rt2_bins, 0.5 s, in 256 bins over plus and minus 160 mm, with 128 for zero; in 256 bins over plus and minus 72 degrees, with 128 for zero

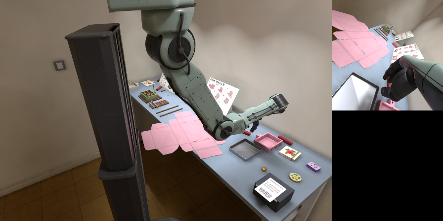R 553 317 141, 8 7 -99, -36 93 3, 22, tips 20 35 149, 31 76 150, 8 77 150, -13 48 80. Base. Camera 31 -579 824, 4 86 -50, 100 -8 -5

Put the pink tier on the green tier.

0 128 128 128 128 128 128 206 128 128 128 128 128 128 128 128 128 128 128 128 162 130 139
